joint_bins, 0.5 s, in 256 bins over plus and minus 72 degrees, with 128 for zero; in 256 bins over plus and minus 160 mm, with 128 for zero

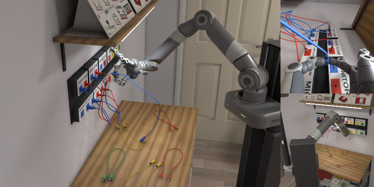R joints 66 46 20 97 -60 -86 63, 675 -342 1195, 92 39 5, -3 -6 100, 6, tips 0 -17 157, 30 105 172, 0 12 160, -30 125 157. Torso joints 827. Base. Camera 1164 1232 1852, -34 -84 -42, -93 37 1

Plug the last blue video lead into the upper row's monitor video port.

127 129 128 121 125 129 135 0 128 128 128 128 128 128 128 128 128 128 128 128 128 128 128 128
